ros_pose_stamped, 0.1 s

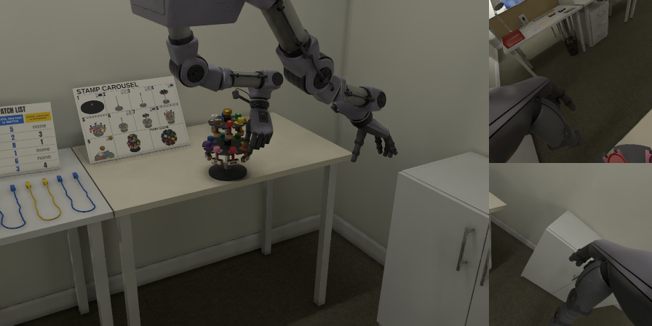R 604 17 991, 0 0 -100, 100 0 0, 96, tips 15 -12 123, 26 105 124, 5 106 125, -16 106 122, -40 102 103. L 343 311 955, -18 23 -96, 22 96 19, 22, tips 15 -21 125, 23 -73 126, 5 -43 75, -11 -40 66, -27 -38 59. Base. Camera -446 -1066 1608, 45 80 -41, 87 -49 1
right_pose: {position: {x: 0.6042, y: 0.0166, z: 0.9909}, orientation: {x: 0.707, y: 0.707, z: 0.000, w: 0.000}}
right_gripper: {position: 0.0960}
right_thumb: {thumb_x: 0.0150, thumb_y: -0.0121, thumb_z: 0.1231}
right_index: {index_x: 0.0259, index_y: 0.1054, index_z: 0.1244}
right_middle: {middle_x: 0.0050, middle_y: 0.1063, middle_z: 0.1253}
right_ring: {ring_x: -0.0161, ring_y: 0.1062, ring_z: 0.1217}
right_little: {little_x: -0.0397, little_y: 0.1020, little_z: 0.1032}
left_pose: {position: {x: 0.3428, y: 0.3115, z: 0.9546}, orientation: {x: -0.101, y: -0.984, z: -0.109, w: 0.101}}
left_gripper: {position: 0.0222}
left_thumb: {thumb_x: 0.0152, thumb_y: -0.0207, thumb_z: 0.1245}
left_index: {index_x: 0.0228, index_y: -0.0726, index_z: 0.1257}
left_middle: {middle_x: 0.0050, middle_y: -0.0430, middle_z: 0.0749}
left_ring: {ring_x: -0.0113, ring_y: -0.0400, ring_z: 0.0657}
left_little: {little_x: -0.0271, little_y: -0.0378, little_z: 0.0591}
base: {forward: 0.0000, left: 0.0000, turn_left: 0.000}

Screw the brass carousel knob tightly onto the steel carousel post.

right_pose: {position: {x: 0.6040, y: 0.0166, z: 0.9909}, orientation: {x: 0.707, y: 0.707, z: 0.000, w: 0.000}}
left_pose: {position: {x: 0.3418, y: 0.3224, z: 0.9569}, orientation: {x: -0.179, y: -0.967, z: -0.131, w: 0.124}}
left_gripper: {position: 0.0079}
left_thumb: {thumb_x: 0.0162, thumb_y: -0.0347, thumb_z: 0.1215}
left_index: {index_x: 0.0208, index_y: -0.0526, index_z: 0.1207}
left_middle: {middle_x: 0.0050, middle_y: -0.0430, middle_z: 0.0719}
left_ring: {ring_x: -0.0113, ring_y: -0.0400, ring_z: 0.0637}
left_little: {little_x: -0.0271, little_y: -0.0378, little_z: 0.0571}
base: {forward: -0.0001, left: 0.0000, turn_left: 0.000}
